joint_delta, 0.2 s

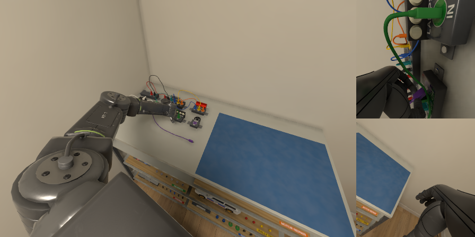R joints 117 113 -93 133 85 -78 20, 343 -420 310, 1 0 -100, 100 1 1, 81, tips 13 -10 103, 18 89 104, 3 90 105, -11 90 102, -24 88 86. L joints 66 52 -101 66 15 -58 50, 586 533 38, -9 76 -64, -99 -13 -2, 4, tips 14 -27 90, 15 -48 91, 6 -38 53, -9 -36 47, -18 -35 43. Torso joints 801. Base. Head 37 46. Camera 117 48 623, 56 42 -72, 60 -80 0

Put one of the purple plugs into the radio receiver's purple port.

R500499500499500500500500t500500500i500500500r500500500 L499497500502499495501496t501495499i501505497m500500500r500500500l501501501 B500500500
